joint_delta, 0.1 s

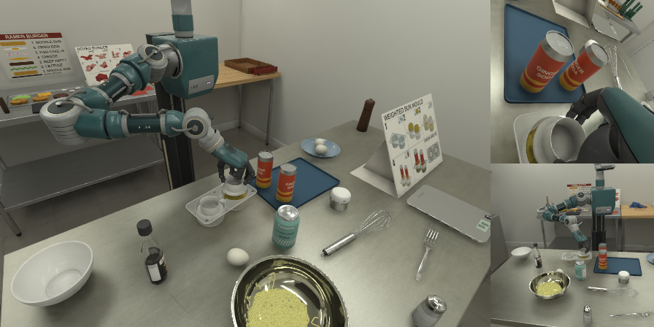R joints 48 70 -58 121 68 -53 10, 470 -185 95, 0 0 -100, 77 63 0, 53, tips 15 13 124, 24 80 125, 6 81 125, -10 42 56, -22 42 51. Torso joints 757. Base. Camera 887 -652 568, -52 65 -55, 77 64 3

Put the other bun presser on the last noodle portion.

R498500499500498501500485t501515498i499492499m500493498r500500500l501499501 B500500500
